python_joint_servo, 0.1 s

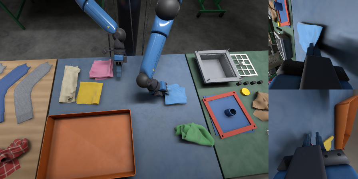R joints -53 -18 88 -45 -51 -13, 360 -48 41, 68 0 -73, 73 -1 68, 20. L joints -18 19 42 -43 -81 32, 473 243 30, 1 71 -71, -1 -71 -71, 6. Torso joints 840. Base. Camera 738 10 704, -39 5 -92, 0 100 6
right.servo_j([-0.924, -0.307, 1.528, -0.789, -0.883, -0.224])
right.gripper.move(0.020)
left.servo_j([-0.321, 0.331, 0.736, -0.750, -1.420, 0.567])
left.gripper.move(0.006)
torso.move(0.840)
base.move(0.000, 0.000, 0.000)

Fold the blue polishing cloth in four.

left.gripper.move(0.015)
